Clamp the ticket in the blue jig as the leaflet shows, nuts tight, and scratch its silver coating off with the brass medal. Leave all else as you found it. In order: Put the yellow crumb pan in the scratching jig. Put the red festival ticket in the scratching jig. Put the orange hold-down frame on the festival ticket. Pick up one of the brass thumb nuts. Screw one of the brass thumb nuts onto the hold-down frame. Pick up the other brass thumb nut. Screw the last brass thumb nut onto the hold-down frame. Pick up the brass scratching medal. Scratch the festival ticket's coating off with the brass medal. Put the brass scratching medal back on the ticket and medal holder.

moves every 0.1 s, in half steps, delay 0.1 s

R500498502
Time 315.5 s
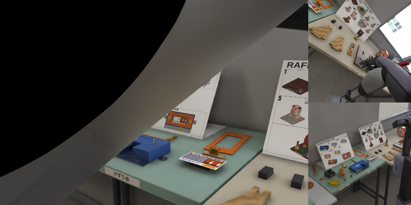C511 R537522289500600500584500554081t513490603i518589604m503590605r489590602e458515253

R500494502
R500480502e500482500
R498462502e500464500
R498444502e500448500
R498436502e502442500
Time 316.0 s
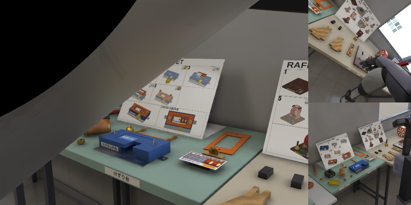C511 R537520289500600500584500554081t513490603i518589604m503590605r489590602e458512253

R500436502e502442500
R500442502e502444500
R500456502e496452500
Re496468500
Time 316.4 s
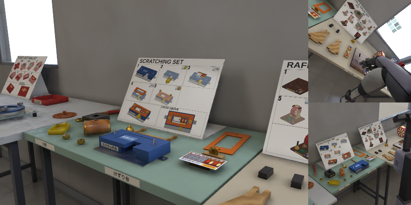C511 R537509289500600500584500554081t513490603i518589604m503590605r489590602e459502253

hold
hold
R500498502
hold
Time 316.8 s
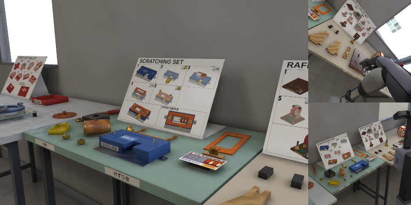C511 R537506289500600500584500554081t513490603i518589604m503590605r489590602e458498253

hold
B500501503
B502503512
B504506524
B506510537
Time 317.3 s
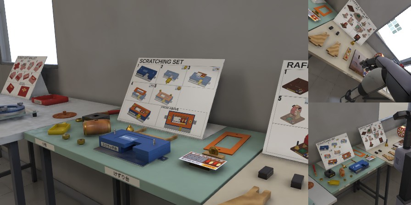C511 R538506291500600500584500555081t513490603i518589604m503590605r489590602e459498255

B508513548
B509516558
B510518565
B511519571
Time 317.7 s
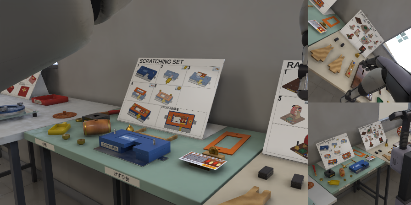C511 R543506323500600500574500568081t513490603i518589604m503590605r489590602e470498270

B511520575
B511521577
B511521576
B511520572
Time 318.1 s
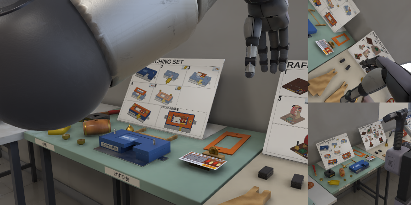C511 R542506367500600500557500582081t513490603i518589604m503590605r489590602e482498299

B510518567
B509516559
B508513549
B506510538
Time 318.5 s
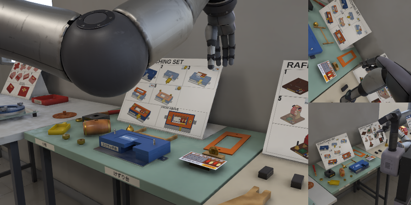C511 R533506404500600500540500592081t513490603i518589604m503590605r489590602e487498327

B504507527
B502504514
hold
hold
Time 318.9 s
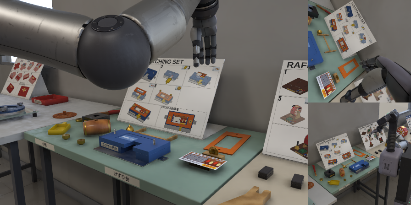C511 R528506416500600500533500594081t513490603i518589604m503590605r489590602e488498338

hold
hold
hold
Rm500499500
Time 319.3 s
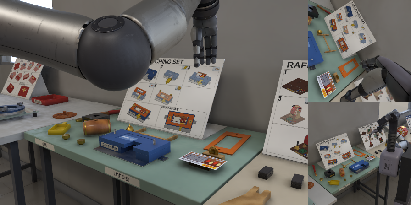C511 R528506416500600500534500594081t513490603i518589604m503590605r489590602e488498338

Ri498500500m500484499r500491501
Ri496500500m500463488r500464495
Ri496500500m501453468r502446473
Ri497500500m502464463r502456456
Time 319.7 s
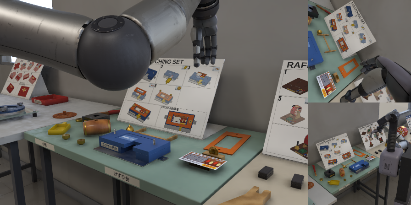C511 R528506415500600500534500594073t513490603i515589604m503562599r489566601e488498338

Rm501484473r502480460
Rm501496488r501497478
Rm500498494
Rt500501500m500499496r500500497
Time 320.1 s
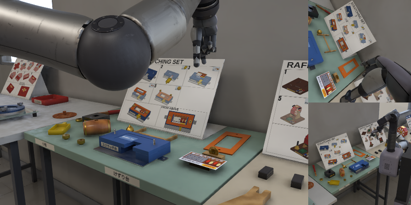C511 R528506415500600500534500594061t513489603i513589604m505537566r492534557e488498338

R489504509t500509501i500492501m500500497r500500499
R473510523500498500500t500513501i500489501
R449518543t500515501i500487501
R427526561500496500500t500513500i500487500
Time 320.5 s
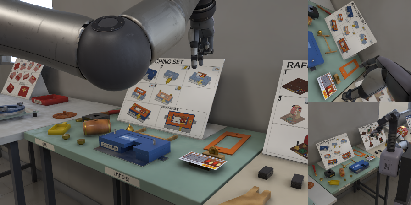C511 R526507418500600500533500594046t513499604i513579605m505537563r492534556e488498338

R409534577500494500500t500504500i500495500
R398540588500492500500t501516499i501483499m500500498r500500498
R389544595500492500500t500501500i500499500m501500500r500500499
R385546596500492500500t501514498i501486498m500500499r500500499
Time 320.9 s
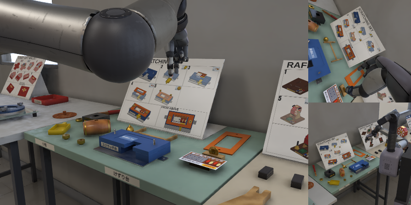C511 R513512428500600500531500595031t513509605i513569605m505537562r492534555e489496340

R385546598502492500500t499497500i499503500m500500501r500500501
R385546598502490500500
R385546596502490500500
R385546596500488500500
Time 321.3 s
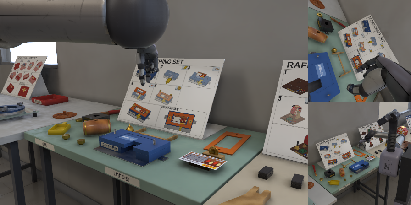C511 R491521447501600500525500597026t513513604i513565605m505537562r492534555e494486348

R385546596500488500500
R385546598502488500500
R383546598502490502500
R383544598502490502500
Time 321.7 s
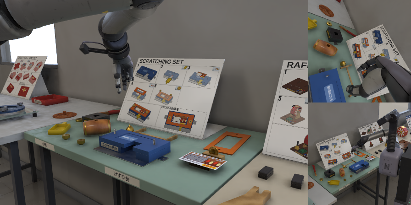C511 R472529463501600499519501598028t512511604i513567605m505537562r492534555e496470369

R383544600502490500500
R383544600502488500500
R383544600502488500500e439508640
R383544598502490500500
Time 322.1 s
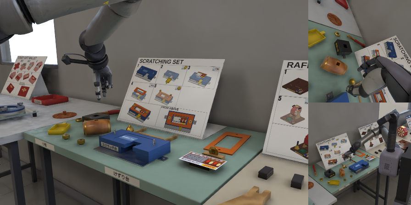C511 R453537479500600499513501599028t512511604i513567605m505537562r492534555e490462396

R383544598502490500500
R383544598502490500500
R387542596502492500500
R392540591502492500500e404548590
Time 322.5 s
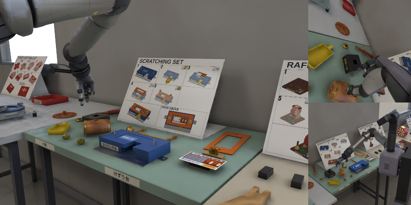C511 R433545496500600499507501600028t512511604i513567605m505537562r492534555e476466418

R400534584e407552575
R411532575502494500500
R427530563
R440530550504496500500
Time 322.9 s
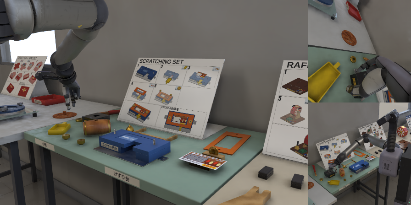C511 R419551508500600499504501600028t512511604i513567605m505537562r492534555e460474431

R460532534
R478534520502498500500
R491528507
hold
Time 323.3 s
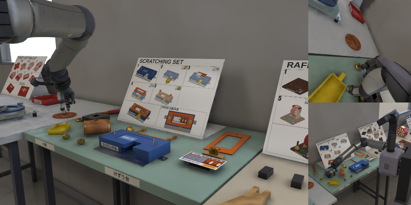C511 R411558515500600499501501600028t512511604i513567605m505537562r492534555e451481436

hold
hold
hold
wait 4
R492514499500498498500
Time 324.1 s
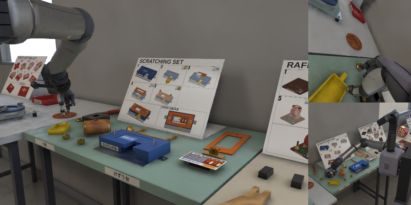C511 R410559515500600500501500600028t512511604i513567605m505537562r492534555e450482436

R484532500502496498500
R482548500
R486552500
R492546499500498500500
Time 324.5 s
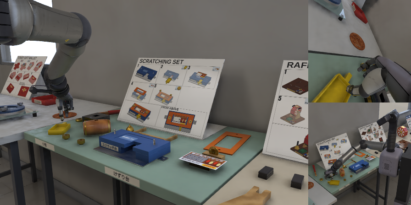C511 R409565515501600500500500600028t512511604i513567605m505537562r492534555e447485437

R496536498
R498522498
hold
hold
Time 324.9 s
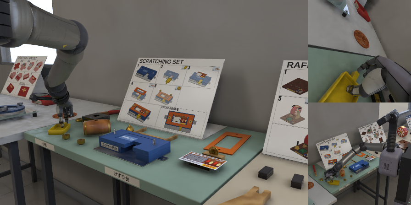C511 R408571515501600500499500600028t512511604i513567605m505537562r492534555e445489437

hold
Rt500505500i500496500
Rt500506500i500495500
Ri500495500
Rt500505500i500495500
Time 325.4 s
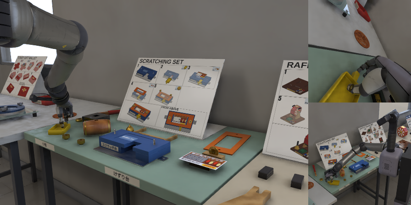C511 R408571515500600500499500600022t513515604i513563605m505537562r492534555e445490437

Rt500504500i500496500
Rt500504500i500496500
Rt500504500i500496500
Rt500504500i500495500
Rt500504500i500495500
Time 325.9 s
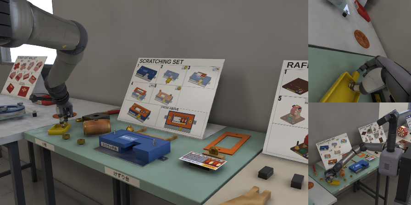C511 R408571515500600500499500600015t513520605i513559605m505537562r492534555e445490437

Rt500504499i500496499
Rt501513496i502488496m500500498r500500498
Rt502521493i503480493m500500497
Rt502522492i503479492r500500497
Rt502522492i503478492m500500497
Rr500500498
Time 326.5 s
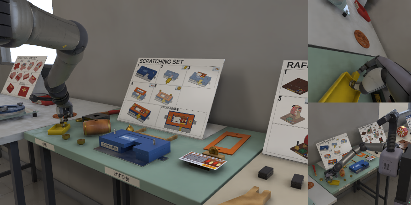C511 R408571515500600500499500600011t513523604i512556605m505537560r492534553e445490437

Rm500500497r500500498
Ri504478492r500500498
hold
Rm500500498r500500498
R500486498
R498464498e514482498
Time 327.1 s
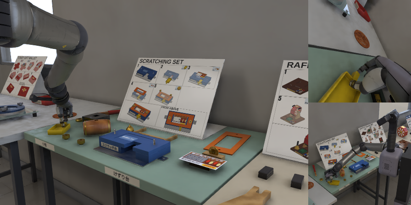C511 R408571515500600500499500600010t513523604i512556605m505537556r492534550e445490437

R500434496500496500500m500500498r500501498e529462493
R505408492500486500500
R521404476500470500500
R539420454500452500500
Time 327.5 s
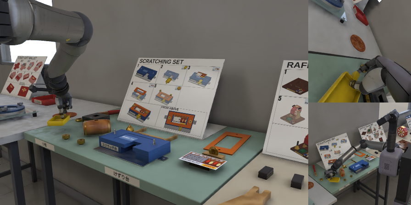C511 R408560515500600500494500600010t513523604i512556605m505537554r492535548e449484437

R553448435500440500500t501521493m500501499r500501499
R560474426498434500500e601482440
R560490426498432500500
R558496430500430500500
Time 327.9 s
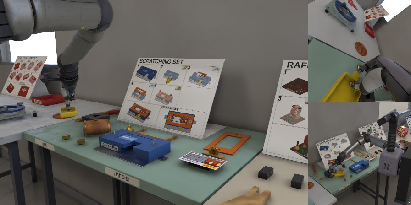C511 R417551504501600500462500592011t512523604i512556605m505538553r492536547e464475429

R554498431500430500500
R551498433500430500500
R551498435500430502500
R551500439500430502500
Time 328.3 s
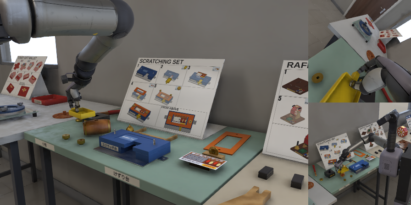C511 R427551493501600501428500570011t512523604i512556605m505538553r492536546e477480419

R551500439500430502500
R549500441498430500500e522532468
R547498441498432500500e517526472
R547498441498432500500
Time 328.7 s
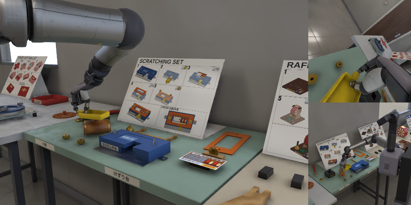C511 R435551484500600501408500540011t512523604i512556605m505538553r492536546e484486411

R549498439498432500500
R549500439500430500500
R549500439500430500500
R551500437498432500500
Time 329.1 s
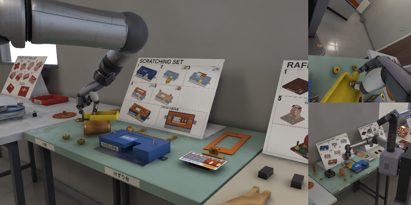C511 R445551473500600501400500495011t512523604i512556605m505538553r492536546e486489408

R553498435498432498500
R553498433498432498500e510496483
R555498434500432498500e512498479
R556498432498434498500e512496479
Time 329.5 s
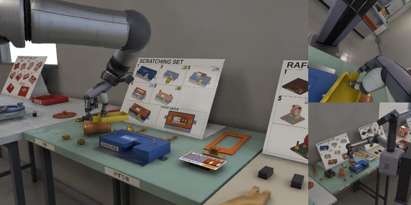C511 R453551463500600501408500461011t512523604i512556605m505538553r492536546e487488406

R556498432498440498500e515496473
R553498435498446498500
R549500441498454498500
R542498448498464500500
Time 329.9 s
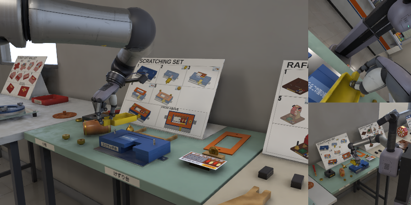C511 R462551452500600501428500431011t512523604i513556605m505538553r492536546e490487401

R530498461500474500500
R516498478
hold
R500498498498498498500
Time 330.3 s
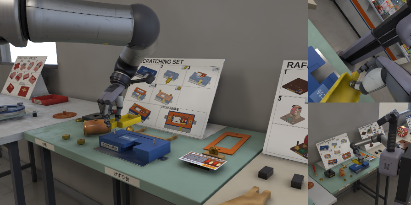C511 R469551445500600501441500419011t512523604i513556605m505538553r492536546e492486397

R498498500
hold
R496498496
R494498477500498500500
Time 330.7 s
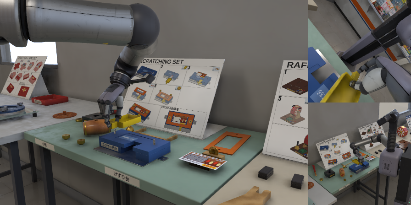C511 R469551445500600500442500419011t512523604i513556605m505538553r492536546e492486397

R491498451500496500500
R488498420498490502500
R485498394498486502500
R481500377496484502500
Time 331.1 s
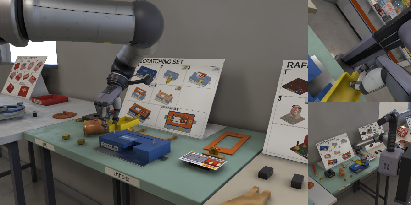C511 R468551436500600499445499417011t512523604i513556605m505538553r492536546e494486391

R479504375496482504500e517502399
R482526391496484504500
R487548416496486502500t503522492
R491566451496490502500
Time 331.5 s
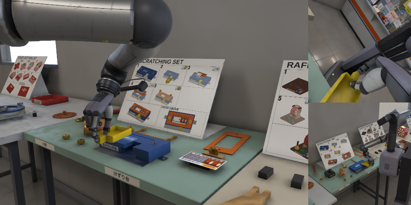C511 R465552418499600498452498412011t512523604i513556605m505538553r492536546e497486376

R494568477
R499560494
R498548498
R498530500
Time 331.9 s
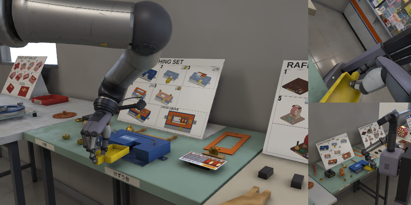C511 R465564411498600496456495410011t512523604i513556605m505538553r492536546e497488375

hold
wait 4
R500498500
R502502502502500498500
R504506504
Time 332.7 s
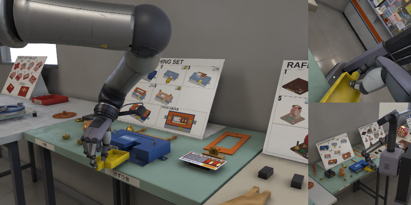C511 R464567411498600496456496410011t512523604i513556605m505538553r492536546e497489376

R504510504
R503510506502498498500
R505508507
R505506509
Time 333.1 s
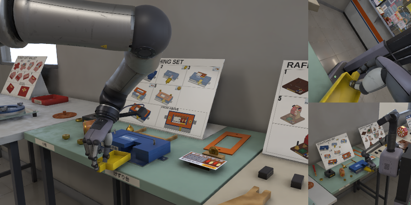C511 R465569412499600497456497410011t512523604i513556605m505538553r492536546e497490377

R507502509
R507500511
R509500511
R507500513500502500500
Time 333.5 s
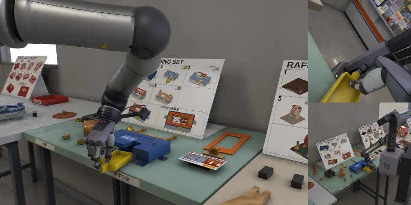C511 R467570413499600498457497410011t512523604i513556605m505538553r492536546e497490378

R507498513500504500500
R505498511500508500500
R503498506500514500500
R499498506500516500500
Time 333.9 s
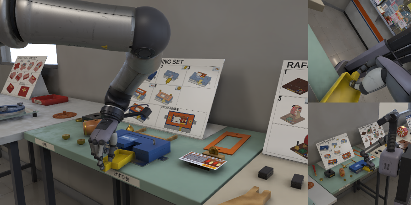C511 R468570415499600498455497411011t512523604i513556605m505538553r492536546e496490379

R497498506500518500500
R495498508500518500500
R493500509500516500500
R493500511500516500500
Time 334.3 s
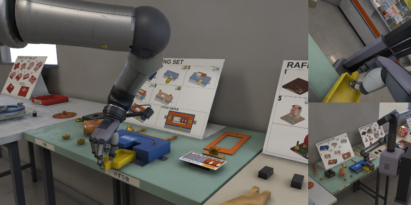C511 R468570417499600498447497416011t512523604i513556605m505538553r492536546e496490379

R495500512500512500500e498510502
R497498514500510500500
R499498514500508500500
R500498514
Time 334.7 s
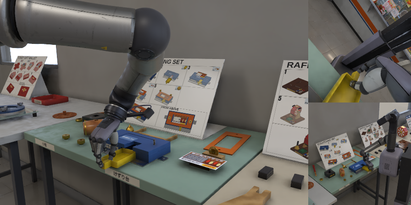C511 R467570419498600498440497420011t512523604i513556605m505538553r492536546e496491379

R500500514500506500500
R500498514
R499498514500504500500
hold
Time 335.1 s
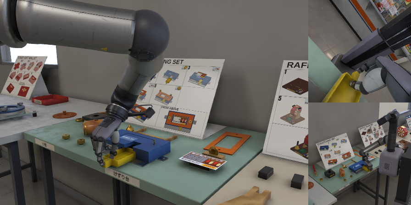C511 R468570421498600498437497422011t512523604i513556605m505538553r492536546e496491380

hold
hold
hold
R511498513502502498500
R523500529
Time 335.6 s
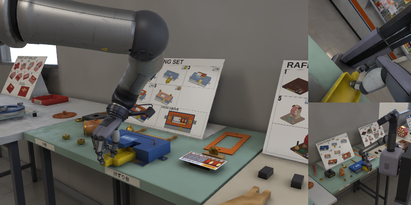C511 R468570422498600498437497423011t512523604i513556605m505538553r492536546e496491381

R532498542502500496500t504521493
R535498546
R535498546502500498500
R535498544502500498500
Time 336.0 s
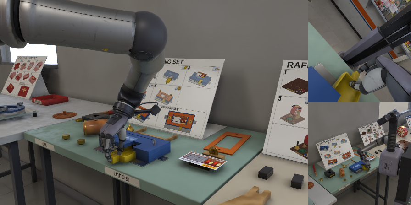C511 R472570428499600499436499423011t513523604i513556605m505538553r492536546e495491385

R530498535
R523498527502500498500
R512498515
hold
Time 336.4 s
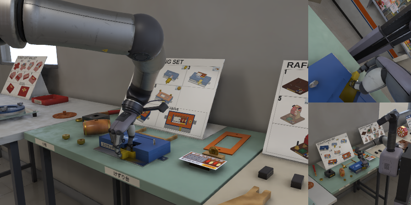C511 R478570435500600500436500423011t513523604i513556605m505538553r492536546e494492390

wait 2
Rt502516495i502483494
Rt501506499i501494499
Rt500499500i500501500
Rt500498500i500502500
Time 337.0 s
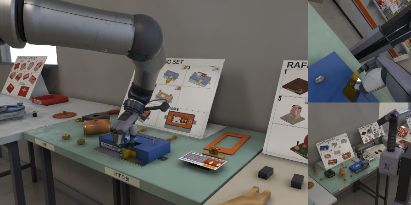C511 R479570436500600500436500423012t513523604i512556605m505538553r492536546e493492391

Rt500497500i500503500
Rt500496500i500503500
Rt500492500i500508500m500499504r500499504
Ri500506500m500498506r500498506
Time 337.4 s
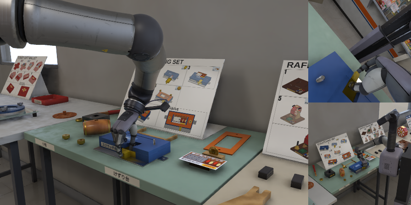C511 R479570436500600500436500423018t512519604i512561605m505538553r492536547e493492391

Rm500499507r500498507
Rm500500505
Rm500500504r500500503
hold
